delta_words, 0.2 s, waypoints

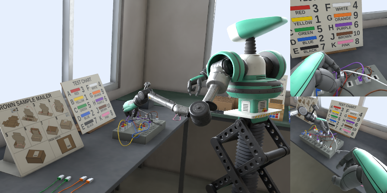R 323 434 2172, -5 87 -50, -100 -1 7, 10, tips 15 29 124, 15 64 125, 7 43 74, -10 41 66, -21 39 60. L -41 541 2005, 16 84 53, 96 -1 -27, 2, tips 13 -34 124, 16 -58 126, 7 -44 65, -10 -42 58, -22 -41 52. Base. Camera 635, 1 21 98, 100 -6 0

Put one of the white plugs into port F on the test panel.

R right 0 close 1t500500500i500500500m500500500r500500500l500500500 L left 1 down 8 near 2 tipnear 5 ccw 2 close 2t501493498i501508498m500500500r500500500l500500500
